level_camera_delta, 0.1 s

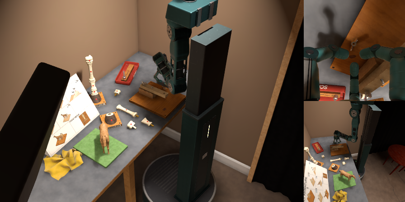R 80 1376 1805, 0 100 0, -57 0 -82, 24, tips 0 -20 136, 17 10 136, -18 10 136. Base. Camera 2252, 0 65 76, 100 0 0

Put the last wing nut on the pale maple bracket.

R500510500500499499501t500500500i500500500m500500500 B500500500
